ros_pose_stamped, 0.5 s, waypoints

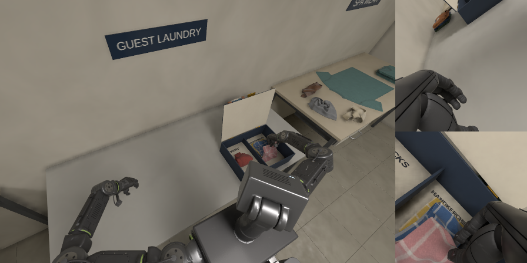R 429 -638 104, -11 -10 -99, 99 -2 -11, 0, tips 13 28 105, 17 41 105, 3 40 106, -10 38 102, -23 40 92. L 496 297 163, 0 0 -100, -43 90 -1, 34, tips 13 -16 105, 18 -63 105, 3 -62 105, -11 -63 102, -23 -65 92. Base. Camera 29 197 1116, 55 -32 -77, -46 -89 5
right_pose: {position: {x: 0.4290, y: -0.6376, z: 0.1036}, orientation: {x: -0.711, y: -0.699, z: 0.077, w: 0.003}}
right_gripper: {position: 0.0002}
right_thumb: {thumb_x: 0.0125, thumb_y: 0.0276, thumb_z: 0.1045}
right_index: {index_x: 0.0173, index_y: 0.0409, index_z: 0.1051}
right_middle: {middle_x: 0.0030, middle_y: 0.0400, middle_z: 0.1056}
right_ring: {ring_x: -0.0104, ring_y: 0.0378, ring_z: 0.1024}
right_little: {little_x: -0.0228, little_y: 0.0400, little_z: 0.0917}
left_pose: {position: {x: 0.4959, y: 0.2973, z: 0.1626}, orientation: {x: -0.219, y: 0.976, z: -0.003, w: 0.002}}
left_gripper: {position: 0.0340}
left_thumb: {thumb_x: 0.0127, thumb_y: -0.0159, thumb_z: 0.1047}
left_index: {index_x: 0.0176, index_y: -0.0627, index_z: 0.1049}
left_middle: {middle_x: 0.0032, middle_y: -0.0623, middle_z: 0.1052}
left_ring: {ring_x: -0.0106, ring_y: -0.0629, ring_z: 0.1021}
left_little: {little_x: -0.0229, little_y: -0.0646, little_z: 0.0918}
base: {forward: 0.0000, left: 0.0000, turn_left: 0.000}

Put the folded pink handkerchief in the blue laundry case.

right_pose: {position: {x: 0.4561, y: -0.6371, z: 0.0786}, orientation: {x: -0.711, y: -0.698, z: 0.086, w: 0.011}}
right_gripper: {position: 0.0000}
right_thumb: {thumb_x: 0.0132, thumb_y: 0.0397, thumb_z: 0.1008}
right_index: {index_x: 0.0168, index_y: 0.0352, index_z: 0.1032}
right_middle: {middle_x: 0.0035, middle_y: 0.0364, middle_z: 0.1038}
right_ring: {ring_x: -0.0104, ring_y: 0.0377, ring_z: 0.1024}
right_little: {little_x: -0.0227, little_y: 0.0402, little_z: 0.0917}
left_pose: {position: {x: 0.4958, y: 0.2974, z: 0.1627}, orientation: {x: -0.219, y: 0.976, z: -0.003, w: 0.001}}
left_gripper: {position: 0.0341}
left_thumb: {thumb_x: 0.0130, thumb_y: -0.0161, thumb_z: 0.1046}
left_ring: {ring_x: -0.0104, ring_y: -0.0624, ring_z: 0.1020}
left_little: {little_x: -0.0232, little_y: -0.0642, little_z: 0.0913}
base: {forward: 0.0000, left: 0.0001, turn_left: 0.000}
